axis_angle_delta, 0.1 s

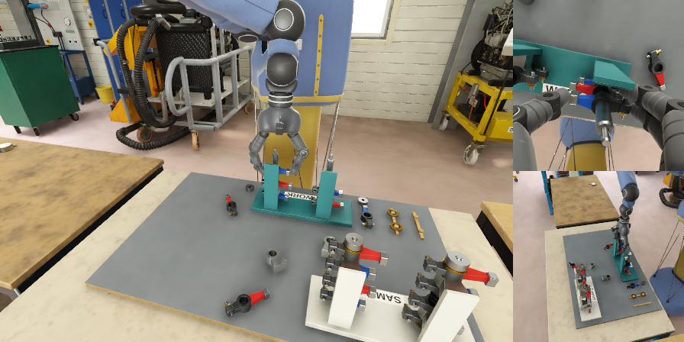R 689 -155 150, 3 -2 -100, -14 -99 2, 70, tips 0 -48 177, 15 35 177, -15 54 179. Base. Camera 1342 -215 525, -86 0 -51, 1 100 -1

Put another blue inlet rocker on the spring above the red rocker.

position: 0.1 0.0 0.0; rotation: 0.26 0.19 0.95 0.2; gripper: 7.5; thumb: 0.0 -0.3 0.0; index: 0.0 0.4 0.0; middle: 0.0 0.3 0.0
base: 0.0 0.0 0.0
